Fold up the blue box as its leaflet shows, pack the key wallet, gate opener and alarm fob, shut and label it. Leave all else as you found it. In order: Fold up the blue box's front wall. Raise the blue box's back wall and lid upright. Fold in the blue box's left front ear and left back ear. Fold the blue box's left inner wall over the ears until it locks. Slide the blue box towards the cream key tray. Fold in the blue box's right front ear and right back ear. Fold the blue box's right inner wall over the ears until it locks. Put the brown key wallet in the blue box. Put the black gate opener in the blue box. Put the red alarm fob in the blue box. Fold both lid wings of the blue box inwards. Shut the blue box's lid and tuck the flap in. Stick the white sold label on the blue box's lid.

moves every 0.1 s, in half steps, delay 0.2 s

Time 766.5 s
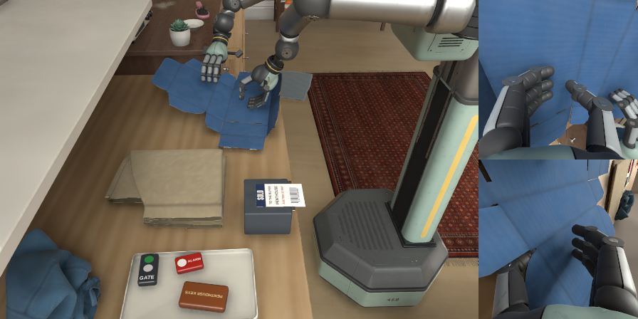C540 R471667564481567429483426435046t500466645i523530646m500530647r477530646e561590627 L503673542446584508417445513019t500521645i523485645m500485645r477485645e544566480

R509498501503496533500t500514497i500494499m500493499r500493499e513508516
R509498501502496536500t500518495i500492498m500492498r500492498e518510516 Li500491503m500491503r500490503
R509500501502496536500t500510498i500496500m500497500r500496500 Li500491503m500490503
R509500501502494536500t500496502i500503501m500504501r500503501 Li500490503
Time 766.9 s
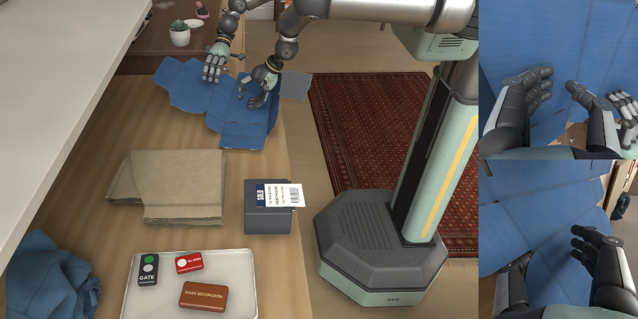C540 R472667564470564429498425434036t500472644i523526646m500526646r477526646e568592635 L503673542446584508417445513020t500521645i523483646m500483646r477483646e544566480

R511498500504492535500t500492503m500504501 Lr500490503
R513496501508488534500t500492503i500503501m500503501r500503501 Lm500490502r500489502
R517494504509484531500 Li500490503m500489502
R519490505511480530500 Li500489502r500489502
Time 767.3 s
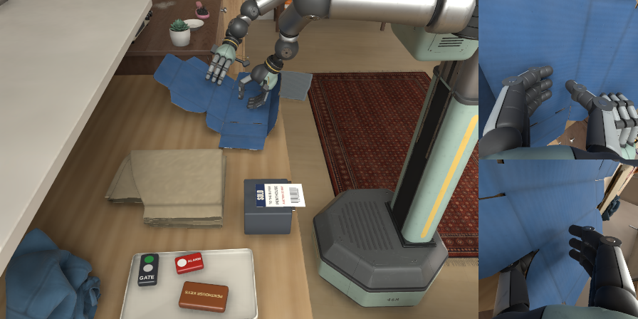C540 R473666563458556428521429432039t500470645i523527646m500527646r477527646e574594640 L503673543446584508417445513021t500521645i523483646m500483647r477483647e544566480

R519488505512480528500t500502499 Lr500489502
R519486505512480528500t500509498i500497500m500497500r500497500 Lm500489502
R518486506513480529500t500516496i500494499m500494499r500494499
R522488506514480529500t500523492i500490497m500489497r500489497 Li500490503
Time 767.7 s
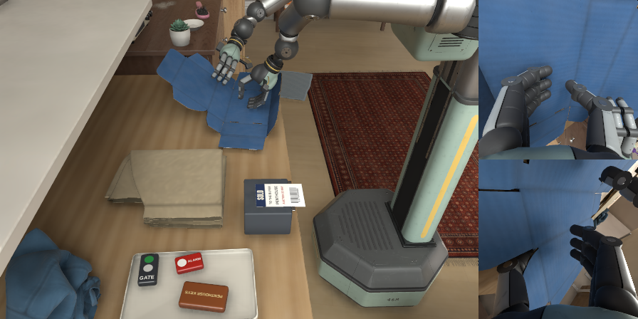C540 R477664564457552426546442433043t500467646i523527647m500527647r477527647e578593644 L503673543446584508417445513022t500521645i523481646m500481646r477481646e544566480

R521488504514482529500t500519494m500492498r500492498 Lm500490503
R523490503513482531500t500511496i500496499m500496499r500496499 Li500490503r500490503
R525490502513480531500t500493503i500504502m500504502r500504502
R525492502514480527500t500489504m500505502r500505502
